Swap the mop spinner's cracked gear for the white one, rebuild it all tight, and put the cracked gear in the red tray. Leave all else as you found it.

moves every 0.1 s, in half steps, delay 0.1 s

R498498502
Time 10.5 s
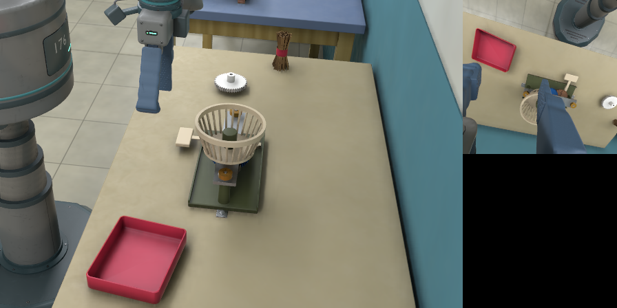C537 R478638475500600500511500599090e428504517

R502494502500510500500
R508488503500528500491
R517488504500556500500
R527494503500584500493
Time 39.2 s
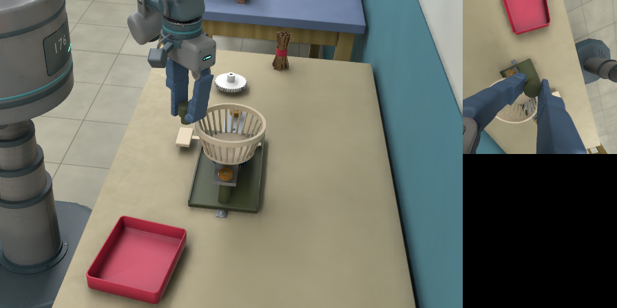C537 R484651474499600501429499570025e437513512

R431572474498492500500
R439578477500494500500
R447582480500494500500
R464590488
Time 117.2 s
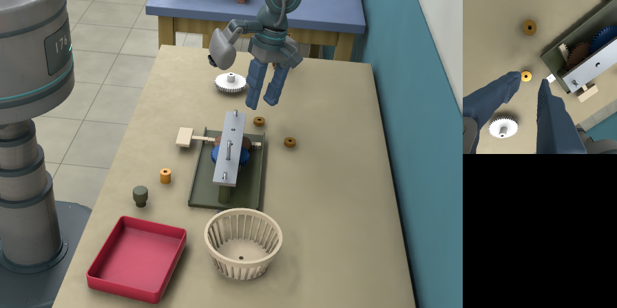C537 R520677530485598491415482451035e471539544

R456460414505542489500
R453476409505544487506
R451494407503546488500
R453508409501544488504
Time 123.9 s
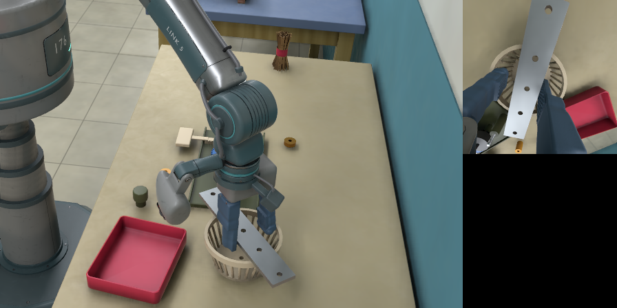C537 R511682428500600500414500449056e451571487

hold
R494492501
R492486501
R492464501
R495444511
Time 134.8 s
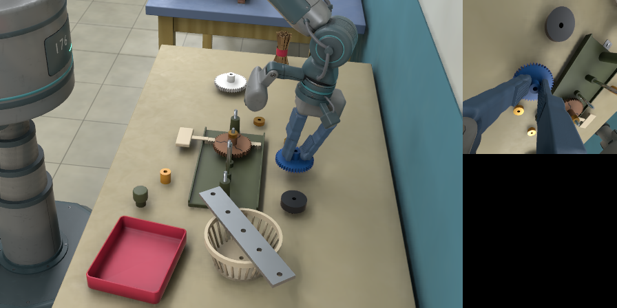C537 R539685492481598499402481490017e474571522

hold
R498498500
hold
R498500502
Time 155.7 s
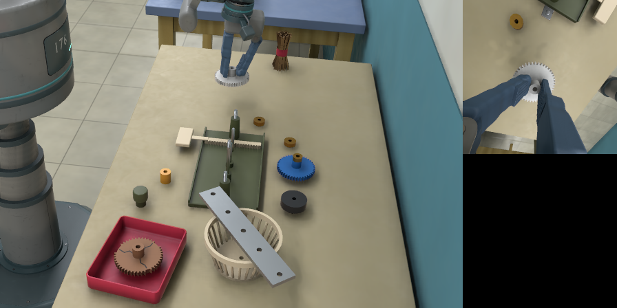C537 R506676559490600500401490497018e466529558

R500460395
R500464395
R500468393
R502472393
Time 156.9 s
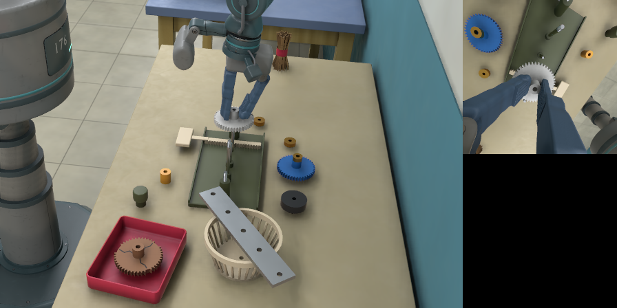C537 R508670505489599500401489497018e460530526

hold
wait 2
R500496504
R499496506
hold
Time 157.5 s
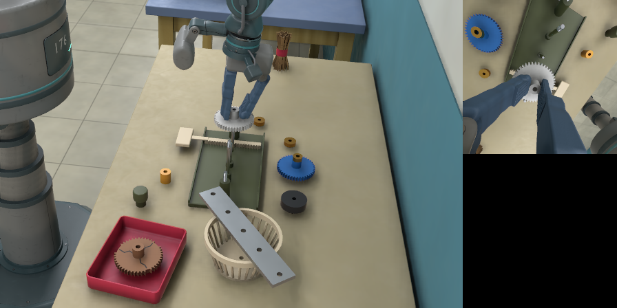C537 R508670505489599500401489497018e460530526

hold
hold
R500502500
R500506502500500502500
R498508502
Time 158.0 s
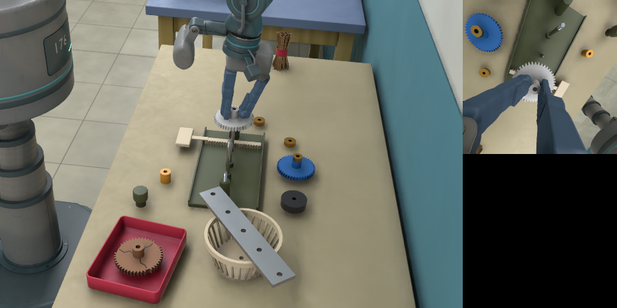C537 R508670505489599500401489497018e460530527

R496508502
R498510500498500500500
R498508502
R498504502
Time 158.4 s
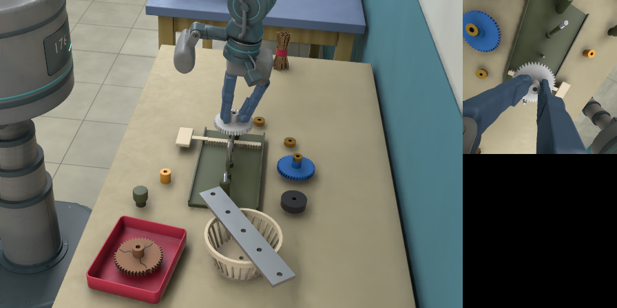C537 R508672505488599500401488497018e462532526

R498498502
hold
hold
R500508502
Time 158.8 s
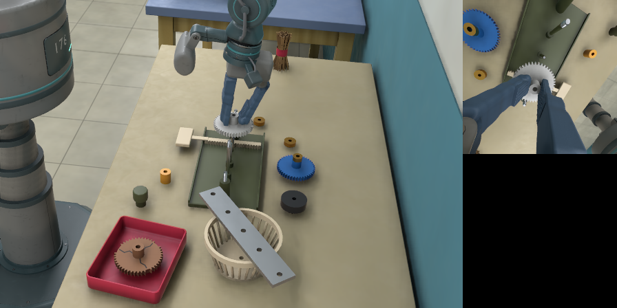C537 R508673505488599499401488497018e462532526

R498522502
R498536502
R498544500
R498540500
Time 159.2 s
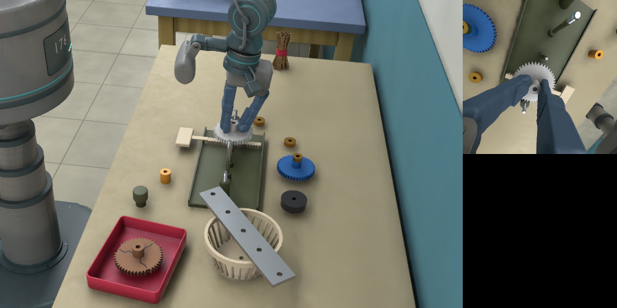C537 R508679505488599499401488497018e464536526

R498532502
R498518502
R498508502500500500514
R498502502
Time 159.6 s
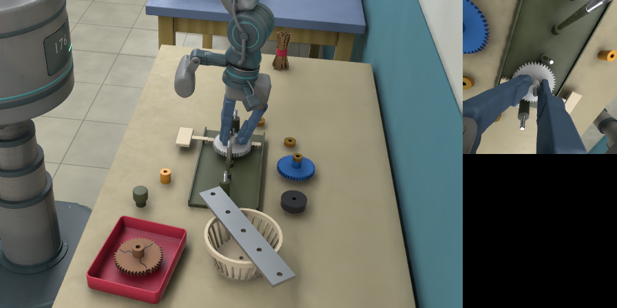C537 R508686505488599499401488497017e466541525

hold
hold
hold
hold
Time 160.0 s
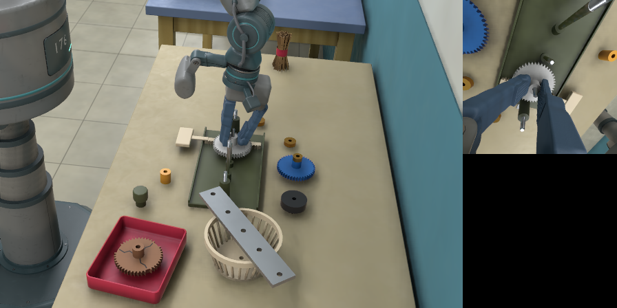C537 R508686505488599499401488497025e467542524

hold
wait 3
R496492500
R492480501
R494452501
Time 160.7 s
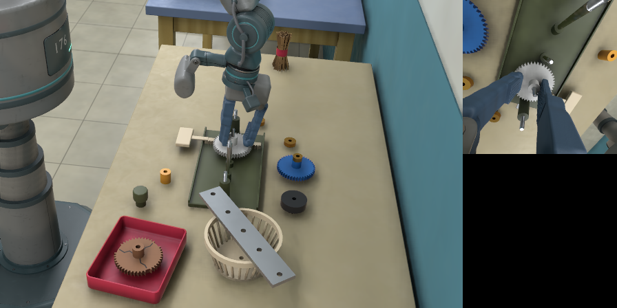C537 R507686505488599499401488497032e466542524

R504428498
R535426486500498500500
R567440472500496500500
R592470461500494502500
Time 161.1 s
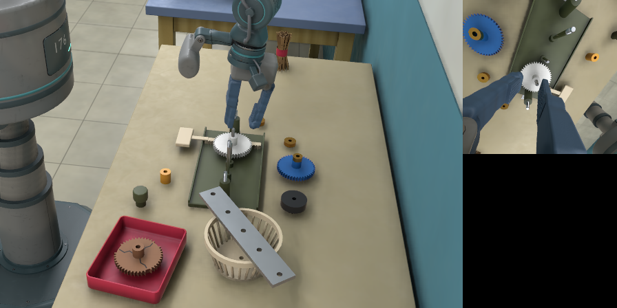C537 R512672503488599499401488496032e463534526

R600496459500492502500
R598522461500494502500
R589538464500494500500
R558544475
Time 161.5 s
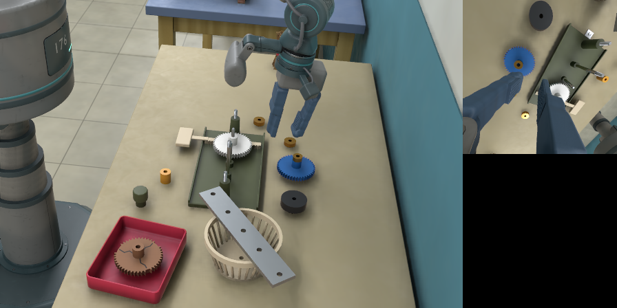C537 R533673494486599499401486491032e469549523

R529540489
R510522497
R500508502
hold
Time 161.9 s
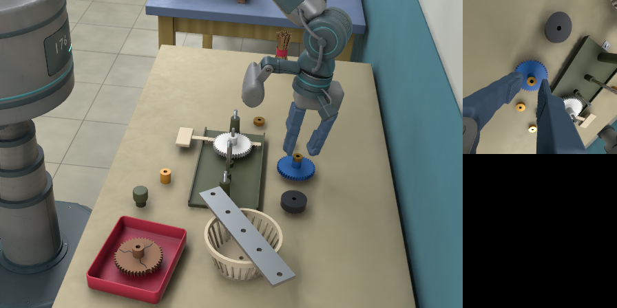C537 R539680492486599499401486490032e473564521

R498498502
hold
R498506502
R498514502
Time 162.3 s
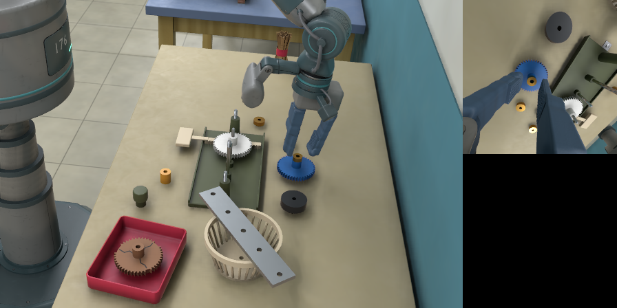C537 R539680492487599499401487490032e473564522

R498522502
R500524502
R500520502
R502508502
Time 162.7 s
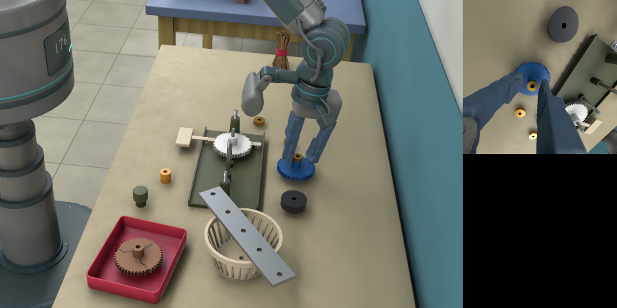C537 R539686492486599499401486490032e474568521

R500500502
hold
R498498502500500500468
hold
hold
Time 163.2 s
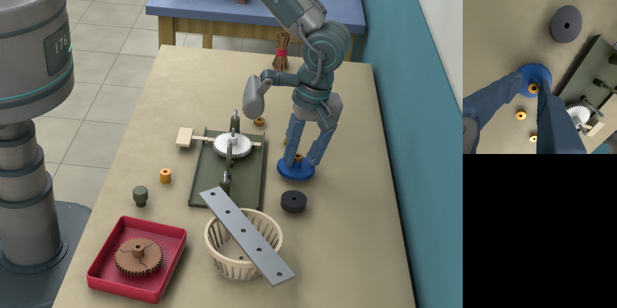C537 R540687492486599499401486490032e474570521

hold
hold
hold
hold
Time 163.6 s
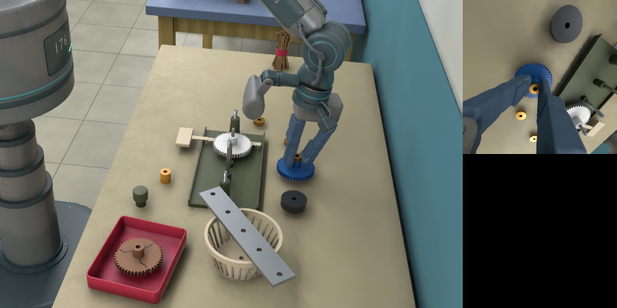C537 R540687492486599499401486490017e474570521

hold
R494480503
R487464506
R462448516498502500500
R431446530500504500500
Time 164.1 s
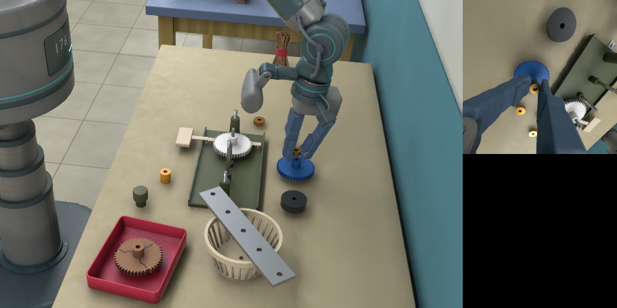C537 R539683492487599499401487490017e473566521

R412452540500504500500
R404466541500506502500
R404480541500506502500
R408494541500506502500
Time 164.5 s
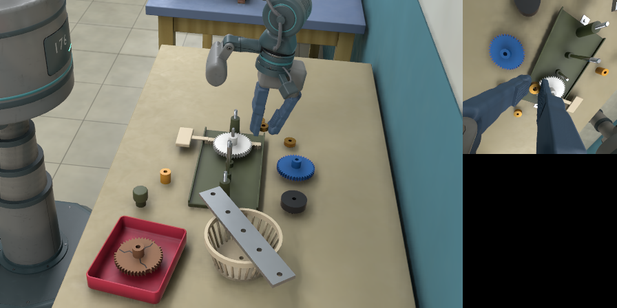C537 R522674499488599499401488493017e467543524

R431508530
R460518519500502502500
R485514508
hold
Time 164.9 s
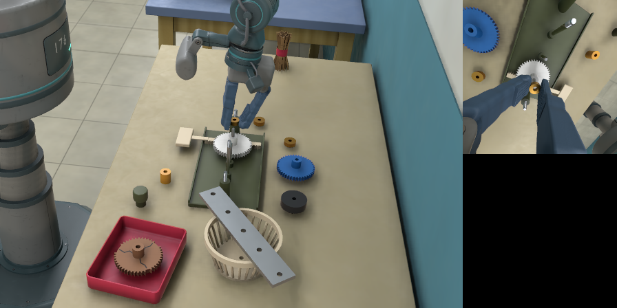C537 R508676505487599499401487496017e463535526

hold
hold
R498504502
R498510502
R498512502500500502500
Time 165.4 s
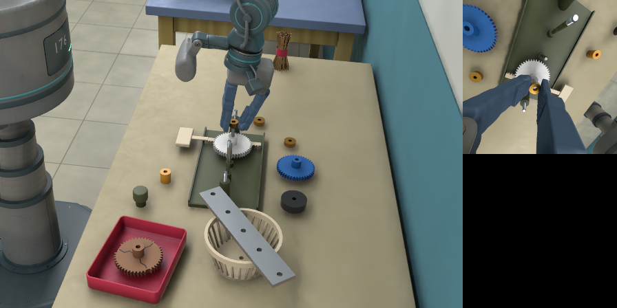C537 R508677505487599499401487496017e464536526

R498510502
R498508502
R498506502
R498504502
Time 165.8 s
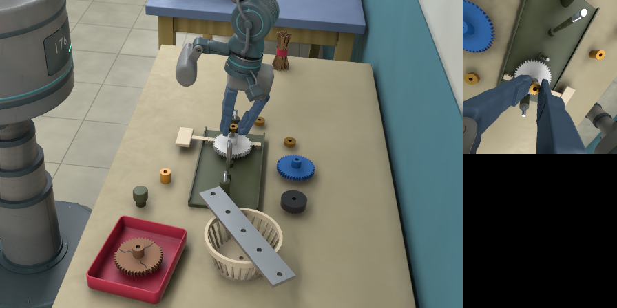C537 R508680505486599499401486496017e465538525

hold
hold
hold
R498506502
R498514502
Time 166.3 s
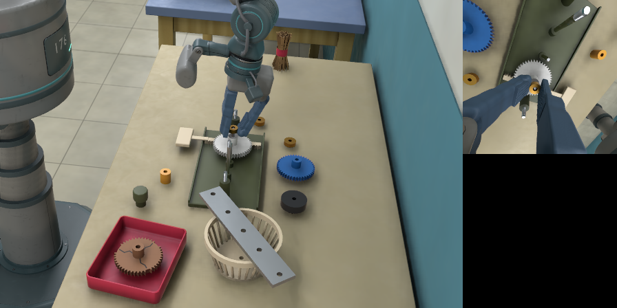C537 R508681505486599499401486496017e465539525

R498514502
R498508502500500498515
hold
hold
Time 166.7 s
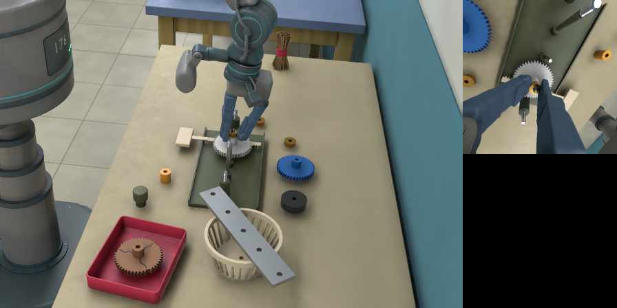C537 R508683505487599499401487496017e466540525

R498502502
hold
hold
hold
hold
